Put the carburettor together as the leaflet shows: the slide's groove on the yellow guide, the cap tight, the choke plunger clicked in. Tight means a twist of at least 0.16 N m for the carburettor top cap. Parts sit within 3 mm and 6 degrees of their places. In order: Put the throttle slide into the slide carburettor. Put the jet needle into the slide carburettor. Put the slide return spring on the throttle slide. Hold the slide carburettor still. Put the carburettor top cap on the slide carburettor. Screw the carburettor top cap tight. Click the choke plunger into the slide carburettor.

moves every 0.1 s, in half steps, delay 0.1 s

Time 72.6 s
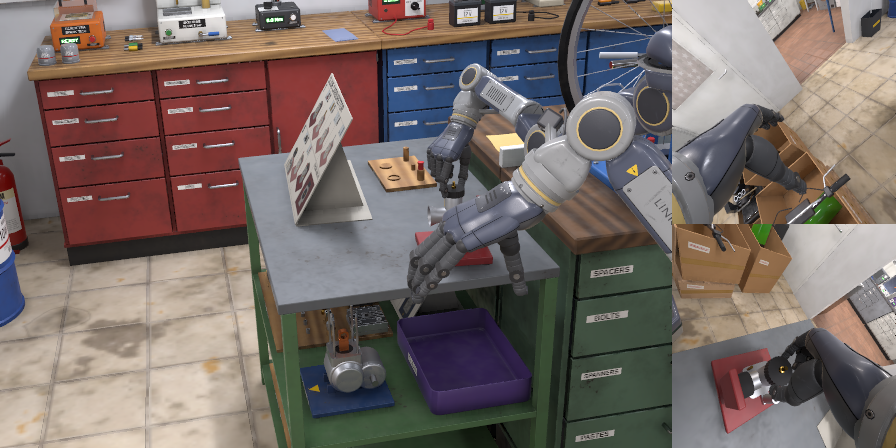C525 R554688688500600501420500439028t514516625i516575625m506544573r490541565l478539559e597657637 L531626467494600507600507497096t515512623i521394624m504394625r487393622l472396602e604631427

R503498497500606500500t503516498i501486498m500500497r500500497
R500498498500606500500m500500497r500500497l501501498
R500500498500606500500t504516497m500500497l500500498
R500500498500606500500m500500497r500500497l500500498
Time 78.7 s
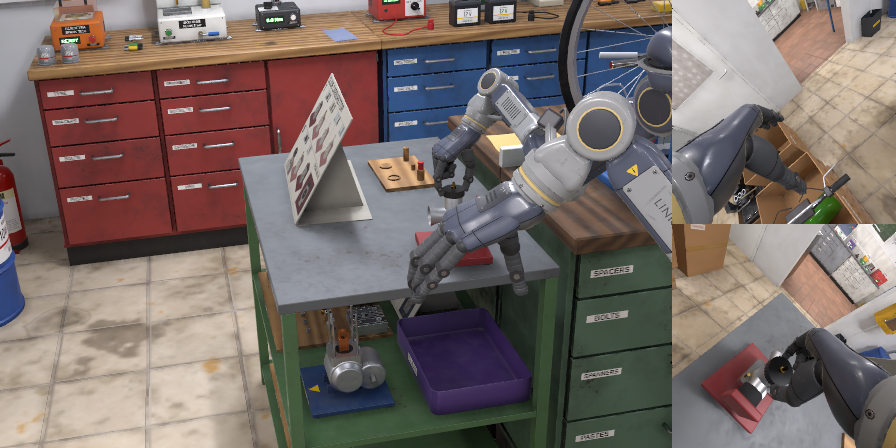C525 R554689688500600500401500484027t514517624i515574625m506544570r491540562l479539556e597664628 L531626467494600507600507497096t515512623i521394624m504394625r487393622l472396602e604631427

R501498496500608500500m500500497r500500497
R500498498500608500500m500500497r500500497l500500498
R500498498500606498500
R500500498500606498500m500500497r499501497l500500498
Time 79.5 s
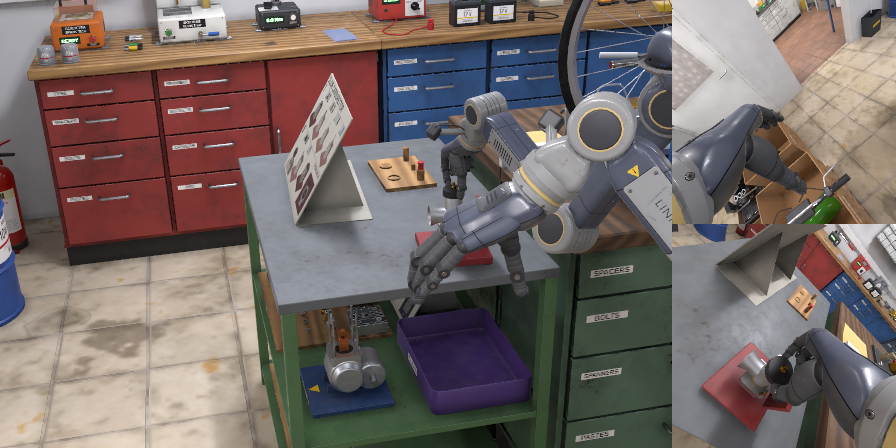C525 R555689688500600500490500600027t514518624i515575625m506544564r490541557l479541552e593674603 L531626467494600507600507497096t515512623i521394624m504394625r487393622l472396602e604631427

R498498500500606498500m500501499r500502499l500501499
R498498500500608498500
R498498500500608498500
R500498500500606498500
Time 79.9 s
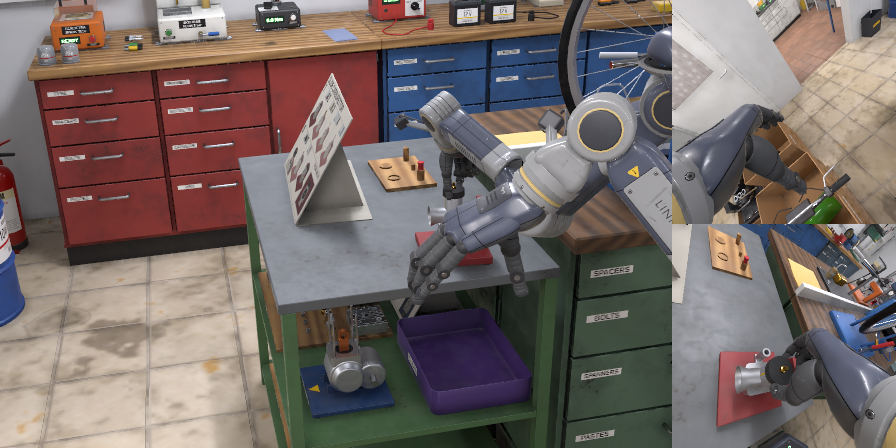C525 R554689688499600499566501575027t514518624i515575625m506545563r490542556l478542551e580663607 L531626466494600507600507497096t515512623i521394624m504394625r487393622l472396602e604631427

R500498500500604498500
R500498500500586498500
R500496500500562498500
R502496500500534500500
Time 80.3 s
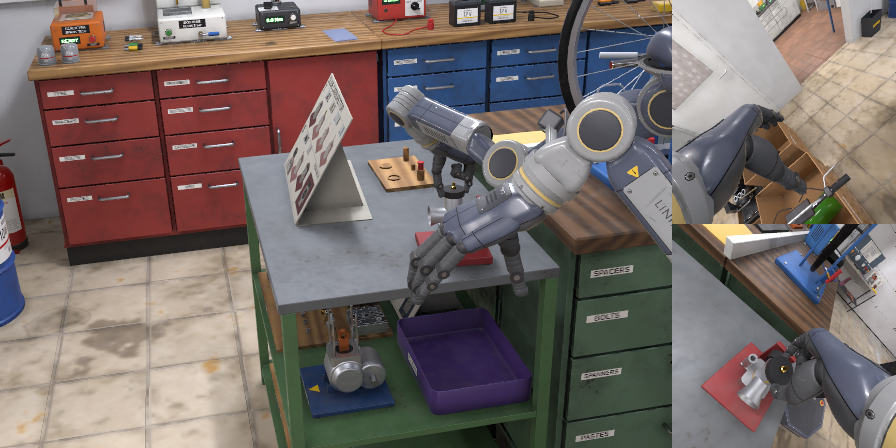C525 R554689688500600500598500520027t514518624i515575625m506545563r490543556l478542551e573647619 L531626467494600507600507497096t515512623i521394624m504394625r487393622l472396602e604631427

hold
hold
Rt503512498i501489498
R502498500500496500500t501504500i500496500
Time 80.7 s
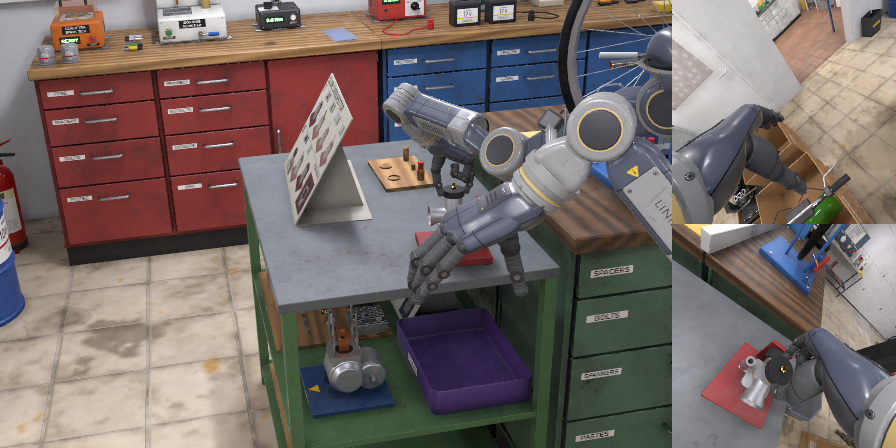C525 R554689688500600500599500516027t514518624i515575625m506545563r490543556l478542551e573645620 L531626467494600507600507497096t515512623i521394624m504394625r487393622l472396602e604631427

R502498500500488500500t500499500i500501500
R502498500500474500500t500498500i500502500
R502498500500446500500t500497500i501503500
R500500498500418500500t500496500i501504500
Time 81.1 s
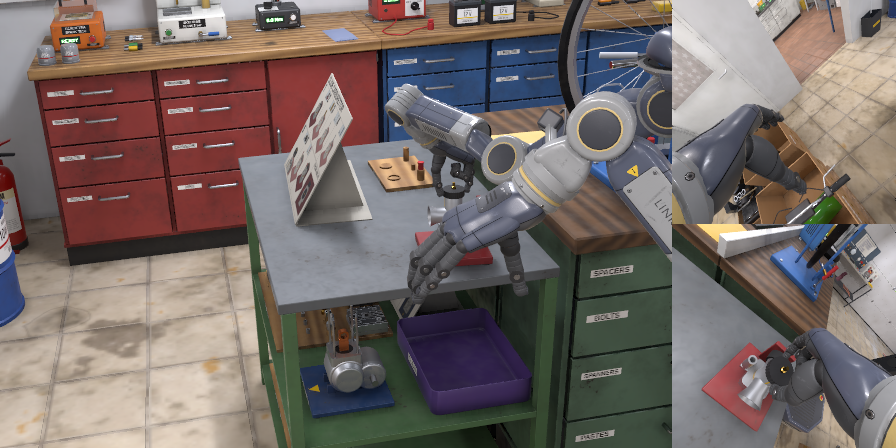C525 R554689688500600500592500538031t514516624i515578625m506545563r490543556l478542551e574652615 L531626467494600507600507497096t515512623i521394624m504394625r487393622l472396602e604631427

R500498498500404500500i500503500
R502498498500402500500m500499504r500498502l500499501e544568448
R502498498500404500500t501499500m500498507r500498506l501498505
R502498498500404500500t501500500m500499509r500500505l500499504
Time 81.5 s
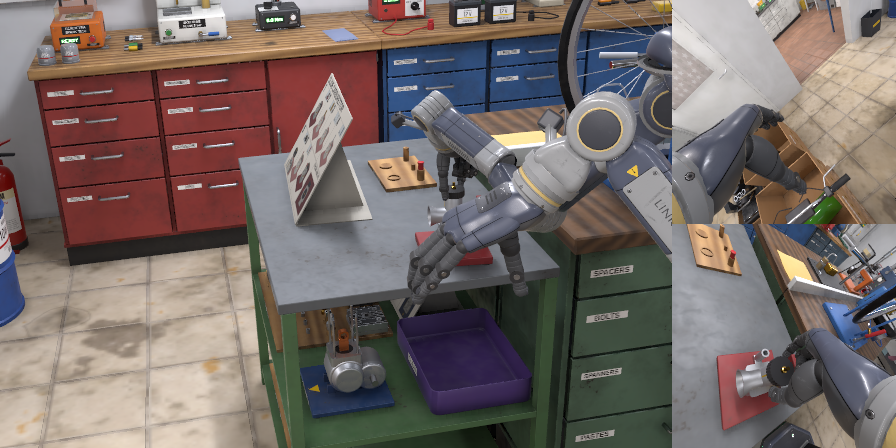C525 R554689688500600499543501590035t514513624i515581625m506544566r490541558l478540552e584667604 L531626467494600507600507497096t515512623i521394624m504394625r487393622l472396602e604631427

R502498500500402500500r500499504l501499506
R504500501500402500500m500501505r500500502
R502500500502404500500m500500503r500500502l501499504
R502500500500404502500r500500502l500500502
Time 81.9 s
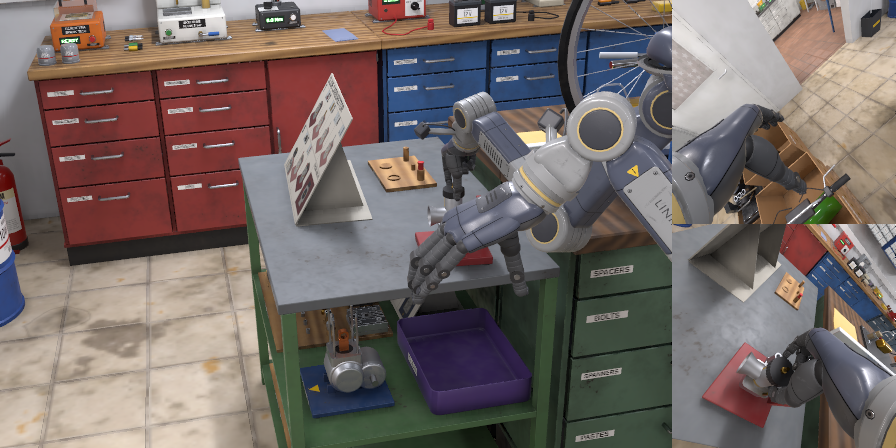C525 R554689688501600500470500596035t515513624i515581625m506544573r490541563l479539558e594675603 L531626467494600507600507497096t515512623i521394624m504394625r487393622l472396602e604631427

R502500498498404502500r500500502
R504500499500404500500r500500502l500500501
R502500500500402500500r500500502
R502500500498402502500
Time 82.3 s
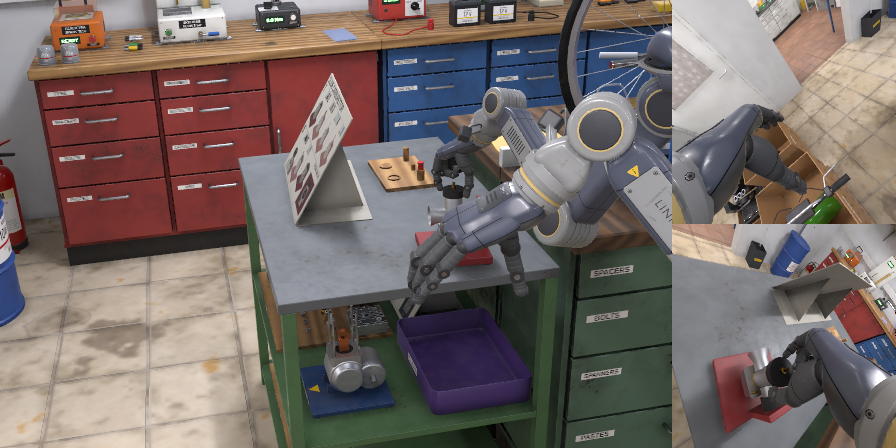C525 R554689688501600501414500551034t515513624i515581625m506543574r490541565l479539560e596673612 L531626467494600507600507497096t515512623i521394624m504394625r487393622l472396602e604631427

R502498498498402502500
R502498498498402502500
R502498498498402500500
R504498499498404500500
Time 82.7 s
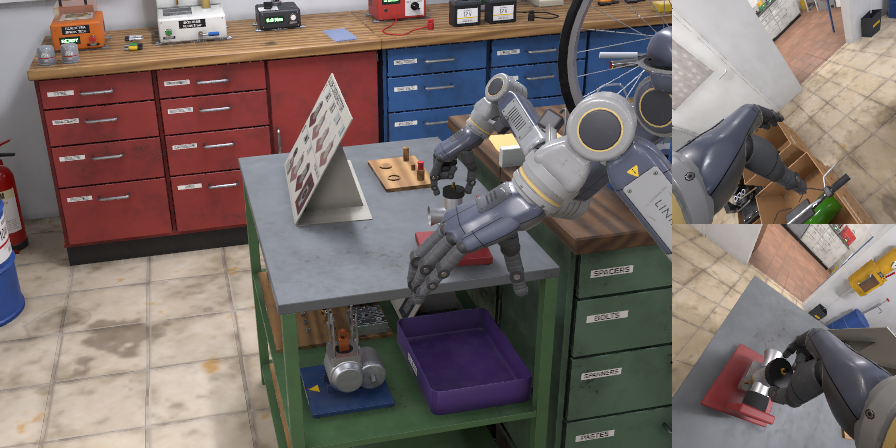C525 R553689688500600501402501478035t515513624i515581625m506543574r490541566l479539560e596664629 L531626467494600507600507497096t515512623i521394624m504394625r487393622l472396602e604631427

R504498499500404502500
R504496499500406502500
R504496499500422500500
R504498499500444500500
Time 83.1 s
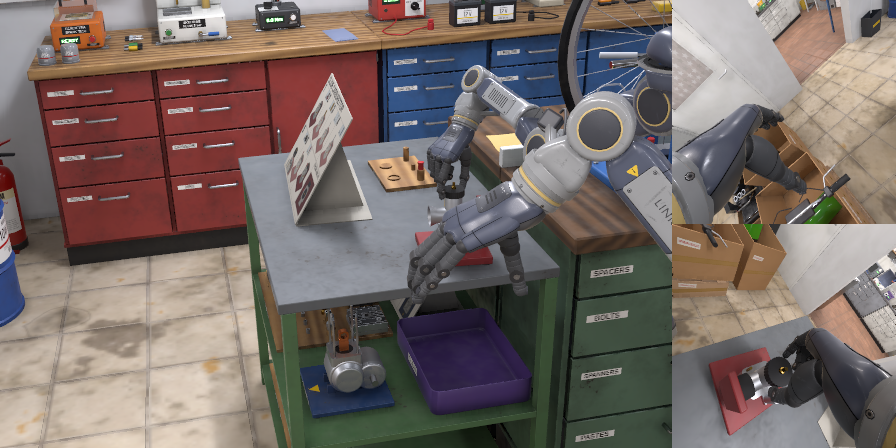C525 R554689688500600500438500422035t515513624i515581625m506543574r490541566l479539560e597648643 L531626467494600507600507497096t515512623i521394624m504394625r487393622l472396602e604631427

R503498497500470500500
R503498497500490500500
hold
R502498498
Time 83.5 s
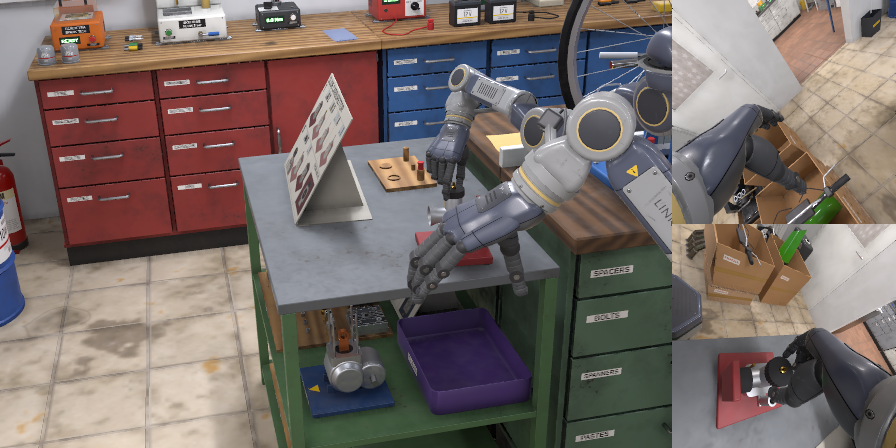C525 R554689688500600500449500414035t515513624i515581625m506543574r490541566l479539560e596643646 L531626467494600507600507497096t515512623i521394624m504394625r487393622l472396602e604631427

Rt500504500i500496500
R502498498500506500500t500512500i500489500
R502498498500512500500t500506500i501494500l500500499
R502498498500520500500t501512498i502489498m500500497r500500498l500500498
R503498497500532500500t502519496i502482496r500500497l501500497
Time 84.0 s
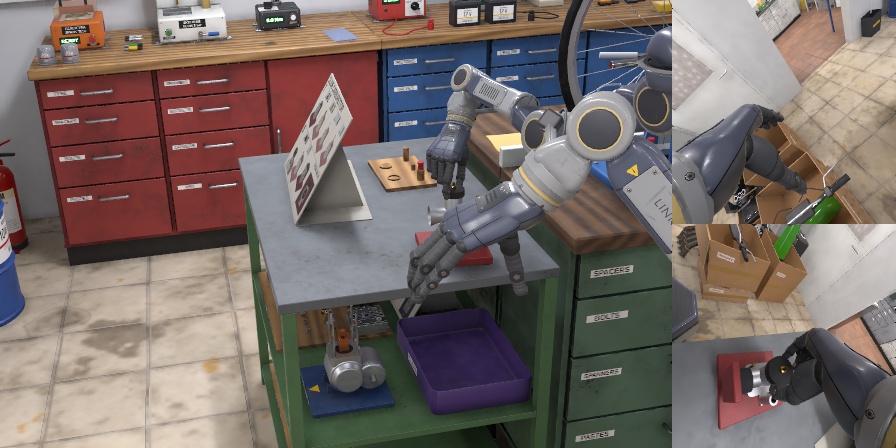C525 R554689688500600500442500419028t514517625i515576626m506543574r490541565l478539559e597646644 L531626467494600507600507497096t515512623i521394624m504394625r487393622l472396602e604631427

R500498498500558500500t503521495i502480495m500500497
R500498498500584500500t503523495i502479495m500500497r500500497l501501497
R500498498502598500500t503523495m500500497r500500497
R500496498502604500500m500500497l500500498e493568419
